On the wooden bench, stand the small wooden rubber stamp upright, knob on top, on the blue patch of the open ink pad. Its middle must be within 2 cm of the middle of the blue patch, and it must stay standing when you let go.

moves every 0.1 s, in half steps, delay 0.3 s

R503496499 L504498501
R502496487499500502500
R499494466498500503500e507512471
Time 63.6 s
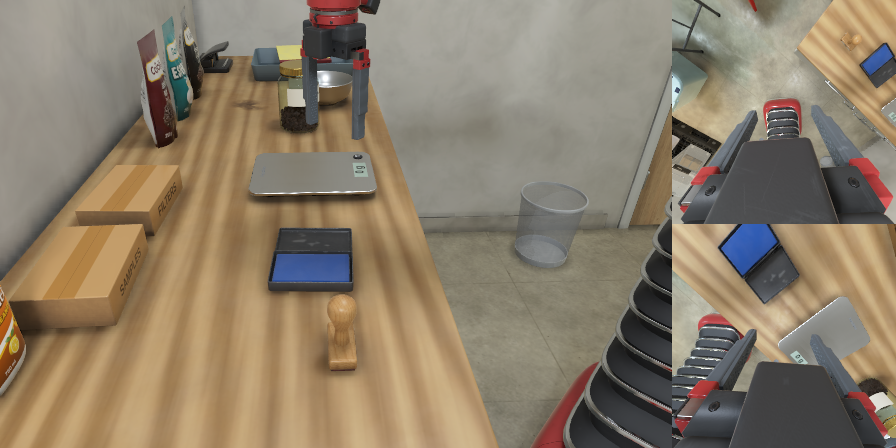C530 R499560426500600500427500569080e542467419 L566507327500600500427500568080e615443331

R498492436495500504500e518524449
R495488407493500507500e523530434
R495486386492500509500e525522427
R495486371491500510500e524522425
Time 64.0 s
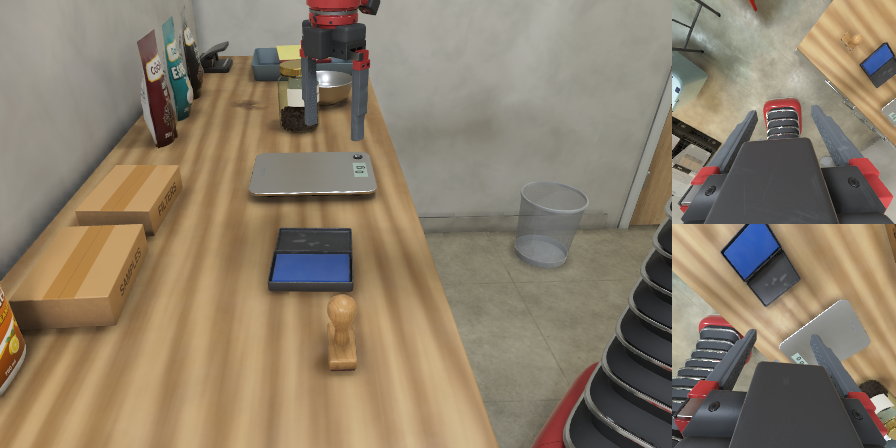C530 R498559421499600499427500569080e543468415 L566507327500600500427500568080e615443331

R499488366491500510500e524516425
R501488363491500510500
R506492362489500509500
R509496361489500509500
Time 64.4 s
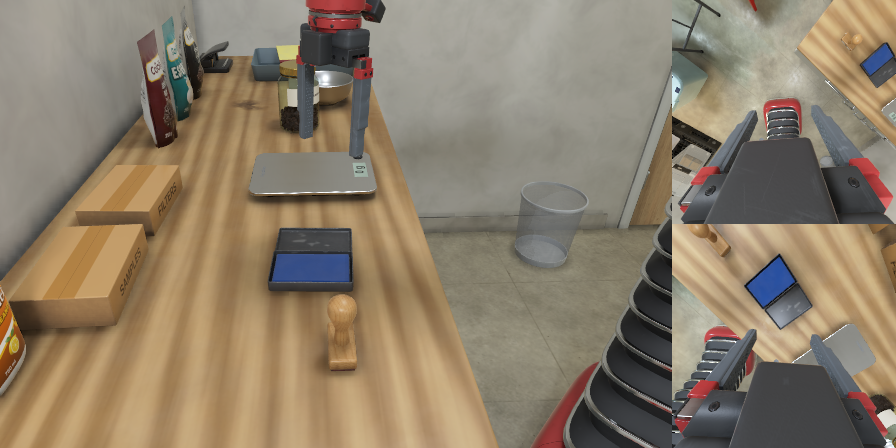C530 R497558404495600494427500569080e547471407 L566507327500600500427500569080e614443331

R512498361488500511500
R515502360489500512500
R519510368489500512500
R521518376491500510500
